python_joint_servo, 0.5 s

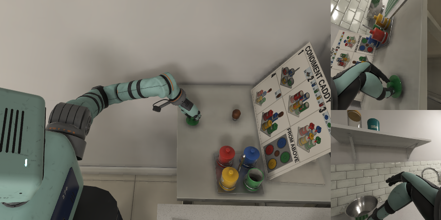R joints 9 131 22 139 -152 55 -39, 461 -206 347, 68 53 -51, 72 -58 37, 81, tips 13 -10 103, 18 89 104, 3 89 105. L joints -6 53 28 122 84 -92 5, 395 469 27, 14 30 -94, -90 43 0, 6, tips 13 -26 104, 13 -52 105, 5 -36 62. Torso joints 245. Base. Camera 387 -188 874, -9 63 -77, 99 13 -2
right.servo_j([0.158, 2.283, 0.387, 2.424, -2.648, 0.966, -0.689])
right.gripper.move(0.081)
right.move_thumb(0.013, -0.010, 0.103)
right.move_index(0.018, 0.089, 0.104)
right.move_middle(0.003, 0.089, 0.105)
left.servo_j([-0.098, 0.922, 0.489, 2.130, 1.470, -1.598, 0.088])
left.gripper.move(0.006)
left.move_thumb(0.013, -0.026, 0.104)
left.move_index(0.013, -0.052, 0.105)
left.move_middle(0.005, -0.036, 0.062)
torso.move(0.245)
base.move(0.000, 0.000, 0.000)

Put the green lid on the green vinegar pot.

left.servo_j([-0.060, 0.982, 0.491, 2.144, 1.523, -1.647, 0.168])
left.gripper.move(0.000)
left.move_thumb(0.014, -0.037, 0.101)
left.move_index(0.015, -0.040, 0.101)
left.move_middle(0.005, -0.036, 0.060)
